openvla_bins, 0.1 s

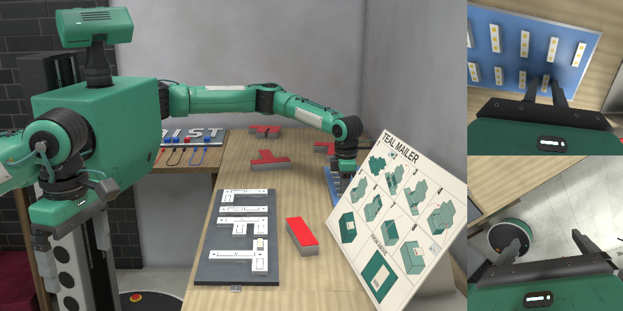R -243 168 701, 4 94 34, -35 33 -87, 110. L 342 116 1373, 4 94 34, -9 34 -94, 28. Base. Camera 606, -4 -94 -34

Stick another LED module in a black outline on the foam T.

128 128 128 128 128 128 255 128 128 128 128 128 128 17 128 128 128
